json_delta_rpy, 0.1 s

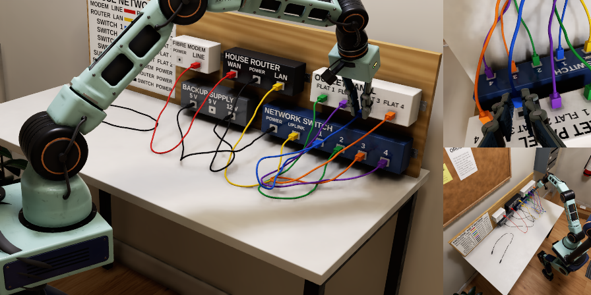R 741 -91 986, 45 18 -87, -35 94 1, 15. Base. Camera -315 -1062 1492, 52 75 -41, 83 -55 4

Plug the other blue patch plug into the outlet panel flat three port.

{"arm": {"grip": 0.00}}
